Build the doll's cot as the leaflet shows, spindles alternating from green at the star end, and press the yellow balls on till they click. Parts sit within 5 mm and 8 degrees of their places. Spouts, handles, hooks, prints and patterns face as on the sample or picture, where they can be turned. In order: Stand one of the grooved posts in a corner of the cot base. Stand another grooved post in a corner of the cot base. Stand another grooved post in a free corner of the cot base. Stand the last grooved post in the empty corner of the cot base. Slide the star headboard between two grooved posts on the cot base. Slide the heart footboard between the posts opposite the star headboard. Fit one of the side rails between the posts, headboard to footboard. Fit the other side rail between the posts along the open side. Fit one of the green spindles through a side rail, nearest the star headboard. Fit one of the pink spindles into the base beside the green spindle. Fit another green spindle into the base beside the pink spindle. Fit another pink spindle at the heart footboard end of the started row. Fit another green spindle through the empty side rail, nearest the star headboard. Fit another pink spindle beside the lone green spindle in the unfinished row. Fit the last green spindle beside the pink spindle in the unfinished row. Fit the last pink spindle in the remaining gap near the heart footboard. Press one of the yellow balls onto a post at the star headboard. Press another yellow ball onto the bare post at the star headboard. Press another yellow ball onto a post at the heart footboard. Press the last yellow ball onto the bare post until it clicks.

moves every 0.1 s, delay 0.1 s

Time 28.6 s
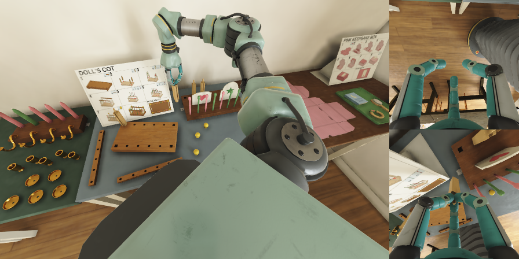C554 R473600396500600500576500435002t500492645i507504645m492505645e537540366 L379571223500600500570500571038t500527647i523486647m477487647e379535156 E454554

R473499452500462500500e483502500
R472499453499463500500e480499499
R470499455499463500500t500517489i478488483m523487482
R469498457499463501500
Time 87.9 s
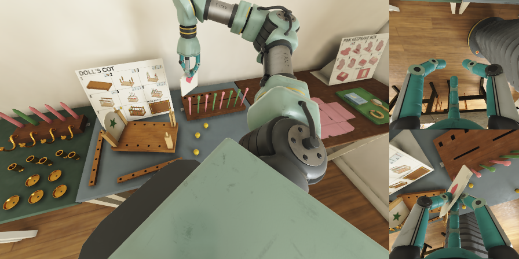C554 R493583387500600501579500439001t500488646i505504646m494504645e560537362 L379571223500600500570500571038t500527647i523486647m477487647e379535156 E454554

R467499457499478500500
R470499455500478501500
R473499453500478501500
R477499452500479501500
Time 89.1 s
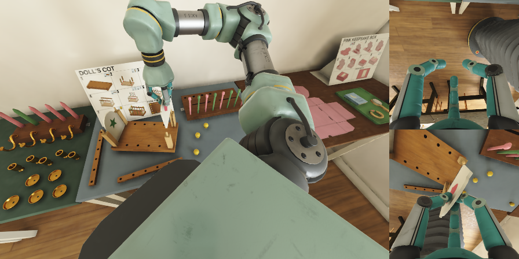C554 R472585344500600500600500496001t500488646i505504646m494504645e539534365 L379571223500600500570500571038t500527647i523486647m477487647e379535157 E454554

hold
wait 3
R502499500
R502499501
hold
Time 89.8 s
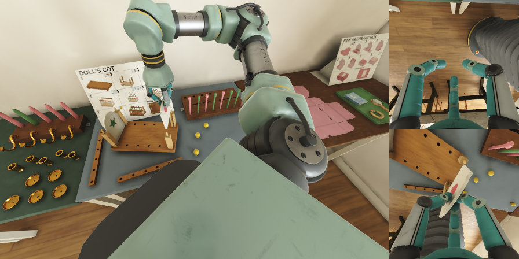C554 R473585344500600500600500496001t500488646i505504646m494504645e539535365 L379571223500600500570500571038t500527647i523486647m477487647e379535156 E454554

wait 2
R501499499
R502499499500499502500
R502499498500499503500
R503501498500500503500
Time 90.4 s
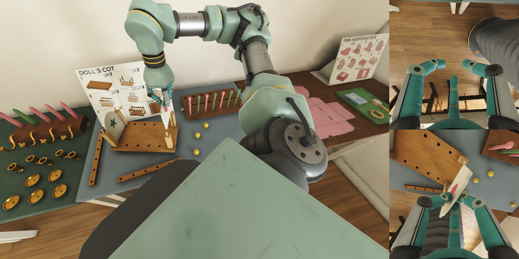C554 R473585344499600500600501496001t500488646i505504646m494504645e540535365 L379571223500600500570500571038t500527647i523486647m477487647e379535156 E454554

R502503499
R502505500
R501505500
R501506499
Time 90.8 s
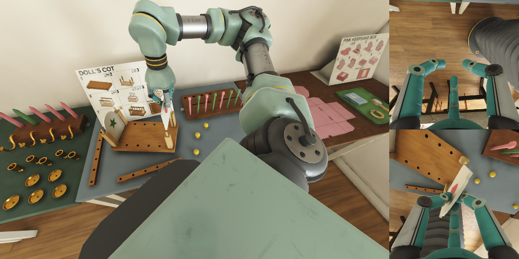C554 R473587344497600500600503496001t500488646i505504646m494504645e541536365 L379571223500600500570500571038t500527647i523486647m477487647e379535156 E454554

R501506499
R501505499
R501505500
R501505500
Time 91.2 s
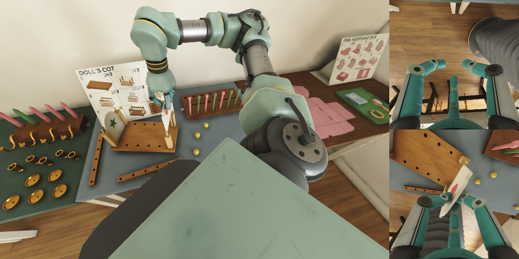C554 R473589344497600500600503496001t500488646i505504646m494504645e541538365 L379571223500600500570500571038t500527647i523486647m477487647e379535156 E454554

R501505500
R501505499
R501505499
R501505499
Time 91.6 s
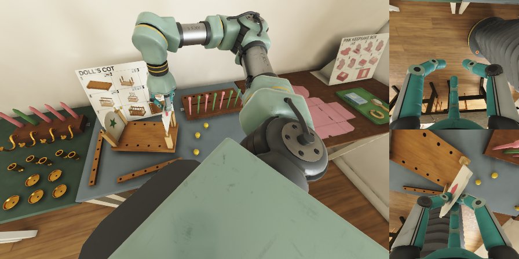C554 R473592344497600500600503496001t500488646i505504646m494504645e541539365 L379571223500600500570500571038t500527647i523486647m477487647e379535156 E454554

R501505500
R501505500
R501505500
R501505499
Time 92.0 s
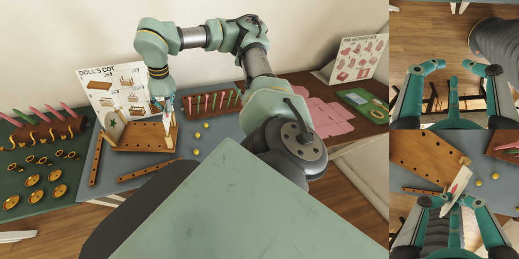C554 R473594344497600500600503496001t500488646i505504646m494504645e541540366 L379571223500600500570500571038t500527647i523486647m477487647e379535156 E454554

R502505499
hold
hold
hold
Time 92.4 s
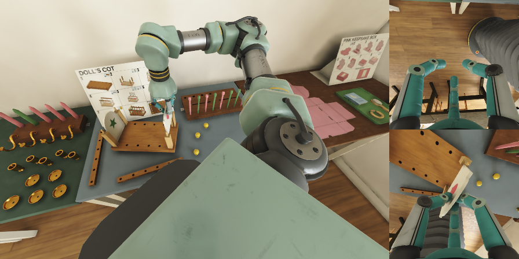C554 R473596344497600500600503496001t500488646i505504646m494504645e541541366 L379571223500600500570500571038t500527647i523486647m477487647e379535156 E454554

R500506499
R500515499
R501525499
R501529500
R501532500
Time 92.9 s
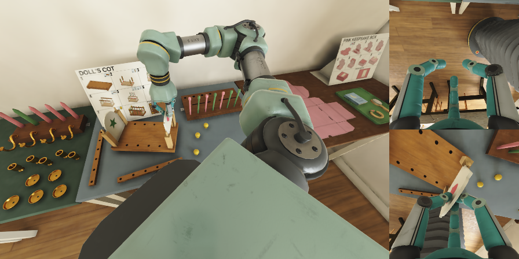C554 R473600344497600500600503496001t500488646i505504646m494504645e541544366 L379571223500600500570500571038t500527647i523486647m477487647e379535157 E454554

R501532500
R501529499
R501524500
R500518500
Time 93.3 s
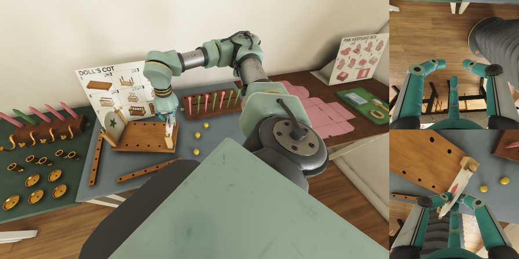C554 R473612344497600500600503496001t500488646i505504646m494504645e541551366 L379571223500600500570500571038t500527647i523486647m477487647e379535156 E454554

R501513500
R501507499
hold
hold
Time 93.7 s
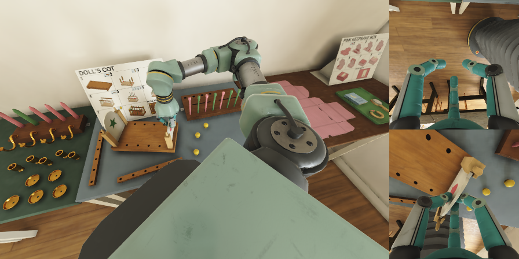C554 R473618344497600500600503496001t500488646i505504646m494505645e541554366 L379571223500600500570500571038t500527647i523486647m477487647e379535156 E454554

Rt500512494i486491491m514491491
Rt500504498i495497497m505497497
Rt500499500i501500500m499500500
Rt500498500i502501500m498501500
Rt500497500i503501500m497501500
Rt500496499i503502499m497502499
Rt500493500i510505500m491504500
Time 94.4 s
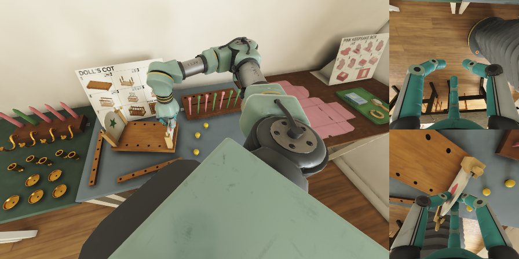C554 R473618344497600500600503496007t500485647i507506646m492506646e541554366 L379571223500600500570500571038t500527647i523486647m477487647e379535156 E454554

Rt500496500
Ri507503501
Rm497501501
hold
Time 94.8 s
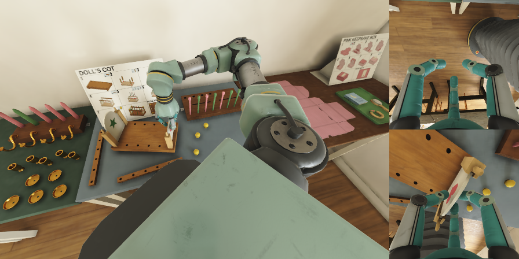C554 R473618344497600500600503496023t500480647i516510646m484510646e541554366 L379571223500600500570500571038t500527647i523486647m477487647e379535156 E454554

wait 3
R500497500
R501490500
R500480499
R498470497
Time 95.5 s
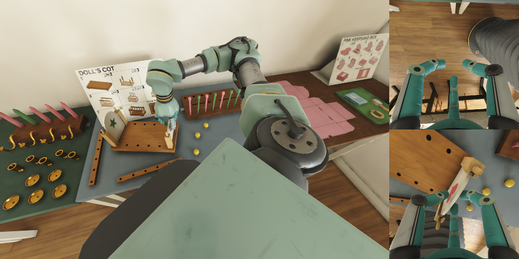C554 R473617344497600500600503496024t500480647i517510647m483510647e541554366 L379571223500600500570500571038t500527647i523486647m477487647e379535156 E454554

R494466493t500496500i504502500m496502500
R484472484500501500500t500491500i509504500m491505500
R473482474500503499500
R464494465500504499500
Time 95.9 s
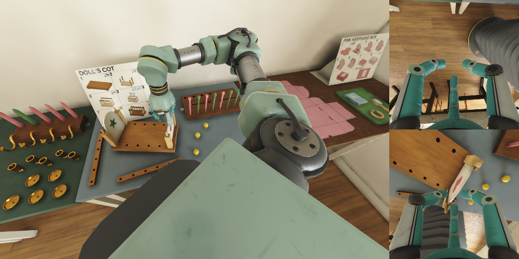C554 R469606340497600500600503495035t500474647i522513647m478513647e538548366 L379571223500600500570500571038t500527647i523486647m477487647e379535157 E454554

R460501460500504499500t500498500
R462506455500503500500
R468508452500503500500
R478509449500504500500
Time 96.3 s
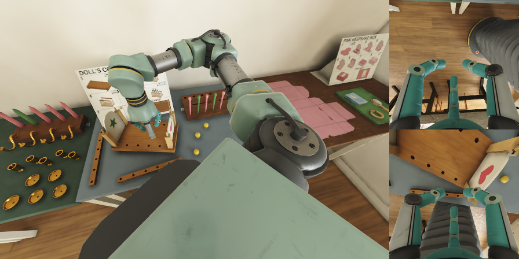C554 R455607326499600500600501490043t500471647i526514647m474515647e518548365 L379571223500600500570500571038t500527647i523486647m477487647e379535157 E454554

R488512449500504500500
R496522455500504500500
R501534465500503500500
R502545477500503499500
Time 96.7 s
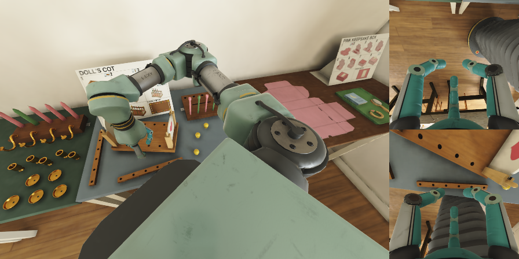C554 R450613309499600501599501485043t500471647i526514647m474515647e500553360 L379571223500600500570500571038t500527647i523486647m477487647e379535157 E454554

R502548486499503499500
R502543493499503500500
R502534497
R501524499
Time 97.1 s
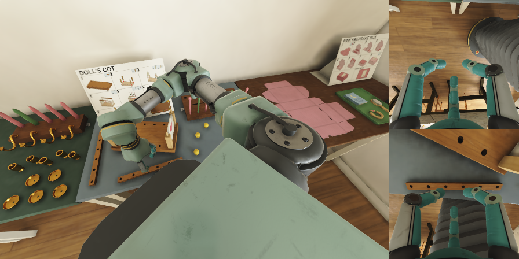C554 R450629304500600500598500482043t500471647i526514647m474515647e496566356 L379571223500600500570500571038t500527647i523486647m477487647e379535157 E454554

R501518500
R501511499
hold
hold
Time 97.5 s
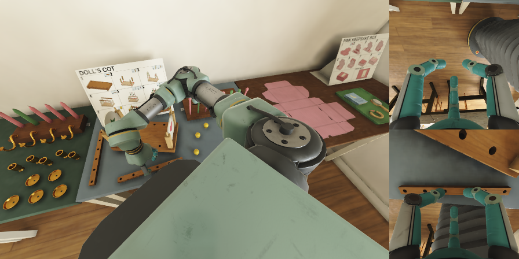C554 R450636303500600500598500482043t500471647i526514647m474515647e497571355 L379571223500600500570500571038t500527647i523486647m477487647e379535157 E454554

hold
R502507501
R502517501
R503525501500501500500
R502526501
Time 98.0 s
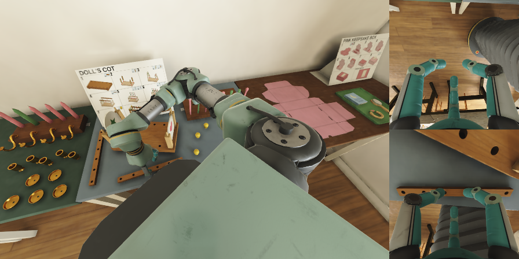C554 R450639304500600500598500482043t500471647i526514647m474515647e497573355 L379571223500600500570500571038t500527647i523486647m477487647e379535157 E454554

R502522501
R502517500
hold
hold
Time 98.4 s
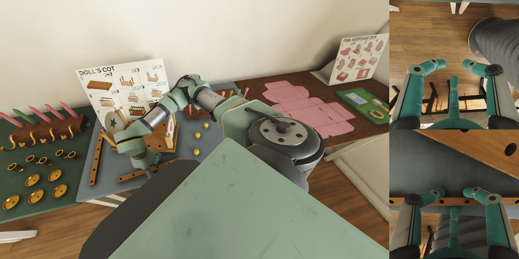C554 R450647304500600500598500481043t500471647i526514647m474515647e499578354 L379571223500600500570500571038t500527647i523486647m477487647e379535157 E454554

R501499500
Rt500505500i496498500m504498500
Ri495498500m504497500
Rt500505500i495498500m504497500
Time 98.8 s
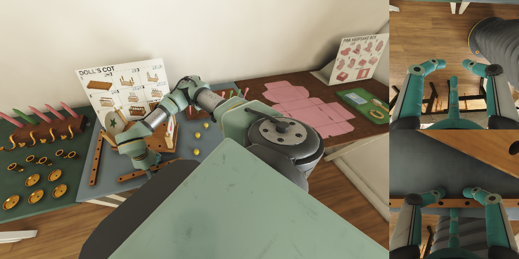C554 R450648304500600500598500481039t500473647i524514647m476514647e499579354 L379571223500600500570500571038t500527647i523486647m477487647e379535157 E454554

Rt500505500i495497500m504497500
Rt500505500i496497500m505497500
Rt500505500i495497500m501500500
Rt500500499i495497500
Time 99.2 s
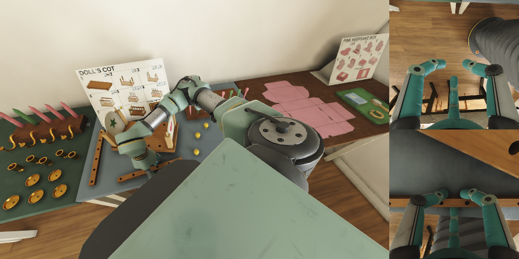C554 R450648304500600500598500481030t500478647i519511647m479512647e499579354 L379571223500600500570500571038t500527647i523486647m477487647e379535157 E454554

Rt500499499i495497499
Ri494497499
Ri494498499
Ri494498500
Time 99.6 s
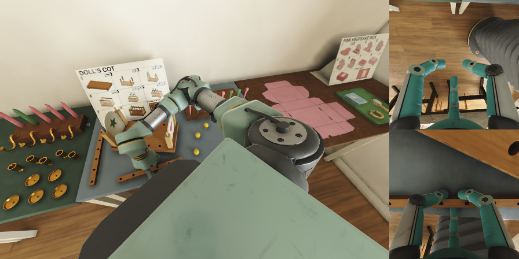C554 R450648304500600500598500481027t500478646i516508647m478513647e499579354 L379571223500600500570500571038t500527647i523486647m477487647e379535157 E454554

Rt500499500i494498499
Rt500499500i497500499m502499499
Rt500503499i494498497m507496497
Rt500504499i494498497m508496497
Ri494498497
hold
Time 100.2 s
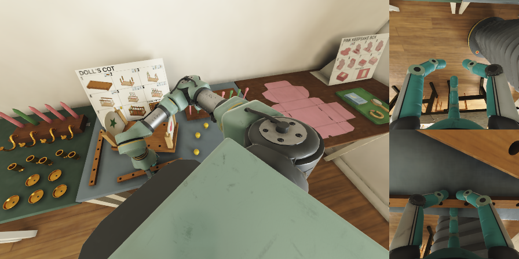C554 R450648304500600500598500481024t500479646i513505647m478512647e499579354 L379571223500600500570500571038t500527647i523486647m477487647e379535157 E454554

hold
R501498500
R501490500
R501479500
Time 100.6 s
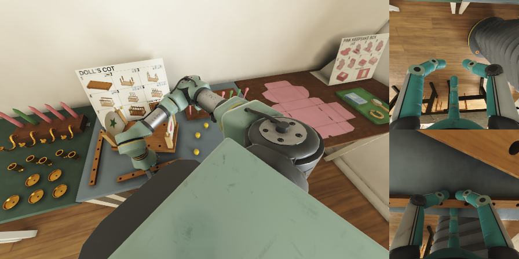C554 R450648304500600500598500481023t500480646i513504646m478512647e499579354 L379571223500600500570500571038t500527647i523486647m477487647e379535157 E454554

R500463501500502500500
R500450501500504500500
R499441503500506500500
R498437505500507500500
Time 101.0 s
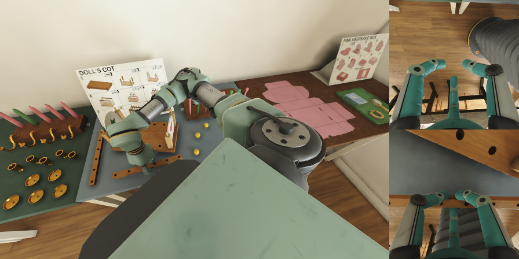C554 R450635304499600500598501478023t500480646i513504646m478512647e498572355 L379571223500600500570500571038t500527647i523486647m477487647e379535157 E454554

R495437509499507499500
R491439513499507499500
R485448522499507499500
R480458530499507500500
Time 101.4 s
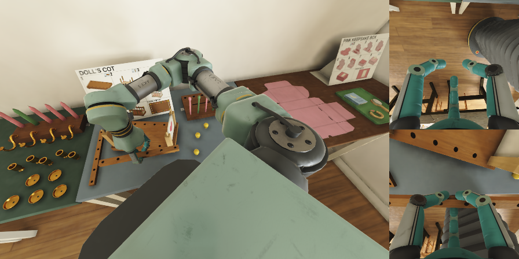C554 R447613308500600499595500469023t500480646i513504646m478512647e497558358 L379571223500600500570500571038t500527647i523486647m477487647e379535157 E454554

R478470542499507500500
R479478551499507500500
R484483558500507500500
R490484560500507500500
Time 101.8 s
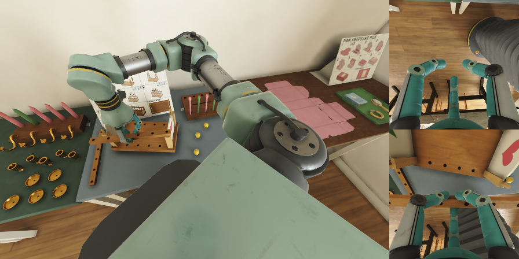C554 R440602323501600498592498461023t500480646i513504646m478512647e500548359 L379571223500600500570500571038t500527647i523486647m477487647e379535157 E454554

R497484562500507501500
R501484562500507501500
R504487562500507501500
R504492560500507500500
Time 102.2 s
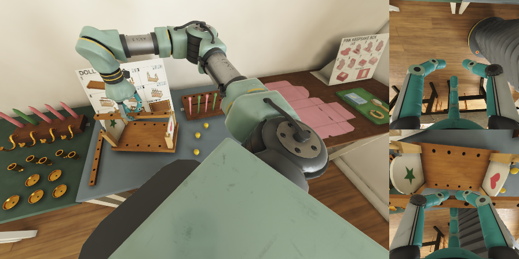C554 R438597345500600497588499453023t500480646i513504646m478512647e506543361 L379571223500600500570500571038t500527647i523486647m477487647e379535156 E454554

R504502550500506500500
R503511538500504500500
R503517521
R502517510
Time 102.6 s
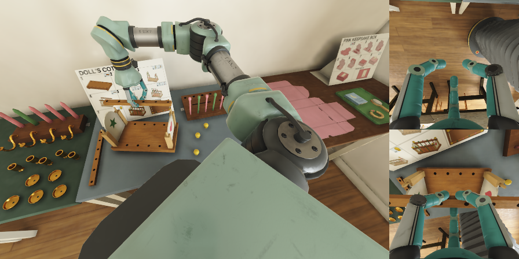C554 R439599362500600496585498447023t500480646i513504646m478512647e509542362 L379571223500600500570500571038t500527647i523486647m477487647e379535156 E454554

R502512502
hold
hold
hold
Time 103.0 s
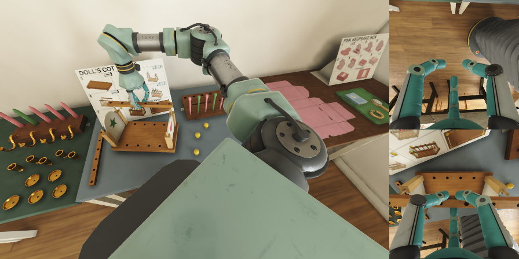C554 R439603364500600496585498447023t500480646i513504646m478512647e510545362 L379571223500600500570500571038t500527647i523486647m477487647e379535156 E454554

hold
R501498499502500501500e499506500
Re500506500
R502501499502499501500
R502503500
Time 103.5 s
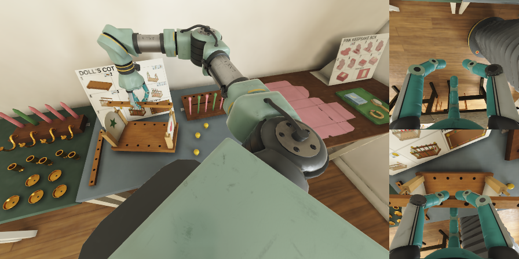C554 R439603364499600498585500447023t500480646i513504646m478512647e510546363 L379571223500600500570500571038t500527647i523486647m477487647e379535156 E454554

R502505500
R501505500
R501505499
R501505499
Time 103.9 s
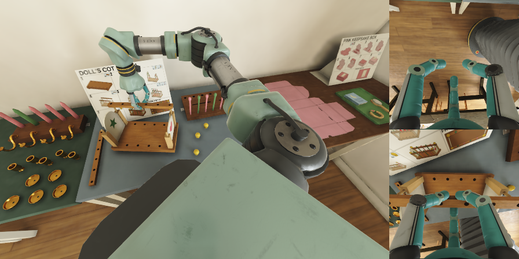C554 R439605364499600499585500448023t500480646i513504646m478512647e510547363 L379571223500600500570500571038t500527647i523486647m477487647e379535156 E454554

R502505499
R502505500
R502505500
R501505500
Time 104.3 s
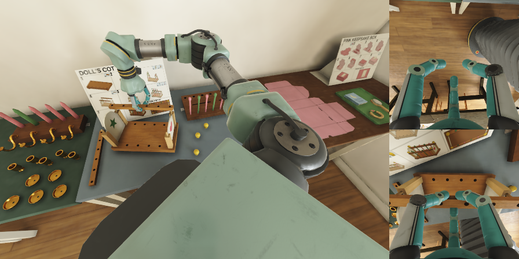C554 R439607364499600499585500448023t500480646i513504646m478512647e510549363 L379571223500600500570500571038t500527647i523486647m477487647e379535156 E454554

R501505500
R501505499
R501505499
R501506499
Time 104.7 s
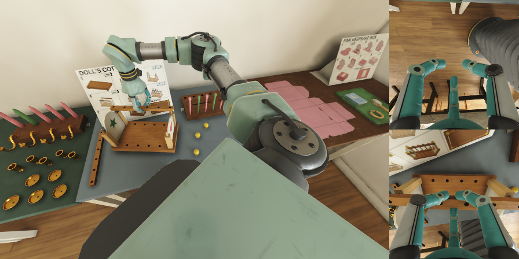C554 R439609364499600499585500448023t500480646i513504646m478512647e510550363 L379571223500600500570500571038t500527647i523486647m477487647e379535156 E454554

R501506500
R502505500
R502505500
R502505500
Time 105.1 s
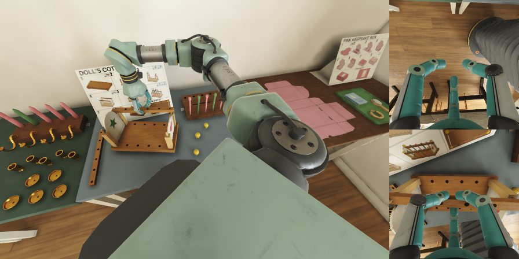C554 R439612364499600499585500448023t500480646i513504646m478512647e510552363 L379571223500600500570500571038t500527647i523486647m477487647e379535156 E454554

R501505500
R501505500
hold
hold
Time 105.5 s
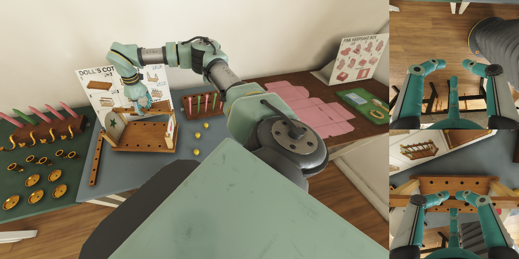C554 R439614364499600499585500448022t500480645i512504646m478512647e510553363 L379571223500600500570500571038t500527647i523486647m477487647e379535156 E454554

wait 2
R502500499t500498500i500504500m503498499
Rt500492501i509509501m498501500
Rt500489501i514512501m495503500
Rt500490501i514511501m495503500
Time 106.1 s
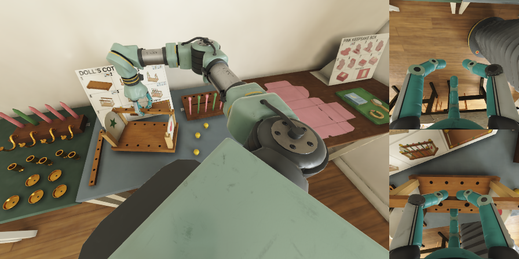C554 R439614364499600499585500448030t500476646i516508646m477513647e510553363 L379571223500600500570500571038t500527647i523486647m477487647e379535156 E454554

R501498500t500495500m496503500
Rt500498500i504503500
R501496500i501501500
R501489500
